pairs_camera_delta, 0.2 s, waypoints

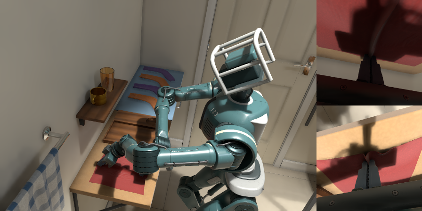R -74 310 1256, -42 70 58, -20 55 -81, 2. L -271 270 1284, -68 52 53, -21 55 -81, 2. Base. Camera 992, 8 -82 -57

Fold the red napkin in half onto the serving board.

R: position x=-1 y=+3 z=+1 rotation rx=+0.0 ry=+0.0 rz=-0.1 grip=-2 | L: position x=+0 y=+2 z=+2 rotation rx=+0.0 ry=+0.3 rz=-0.3 grip=-2 | base forward=+0 left=+0 turn_left=+0.0
